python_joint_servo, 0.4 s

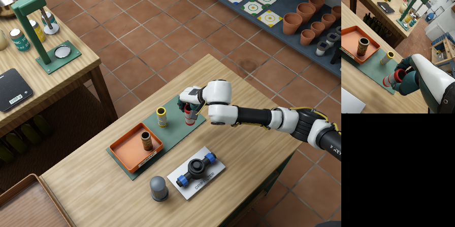R joints 16 54 97 30 -82 43, 474 -558 1031, 1 0 -100, 77 -63 1, 29, tips 15 25 124, 22 69 126, 4 70 125, -13 63 122, -28 66 109. Torso joints 403. Base. Camera 472 69 2012, 6 -53 -84, -100 -3 -5
arm.servo_j([0.278, 0.946, 1.701, 0.523, -1.435, 0.748])
arm.gripper.move(0.029)
arm.move_thumb(0.015, 0.025, 0.124)
arm.move_index(0.022, 0.069, 0.126)
arm.move_middle(0.004, 0.070, 0.125)
arm.move_ring(-0.013, 0.063, 0.122)
arm.move_little(-0.028, 0.066, 0.109)
torso.move(0.403)
base.move(0.000, 0.000, 0.000)

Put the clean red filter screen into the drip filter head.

arm.servo_j([0.198, 0.837, 1.989, 0.448, -1.588, 0.793])
arm.gripper.move(0.015)
arm.move_thumb(0.018, 0.050, 0.116)
arm.move_index(0.021, 0.051, 0.121)
arm.move_middle(0.005, 0.061, 0.122)
base.move(0.000, 0.000, -0.001)
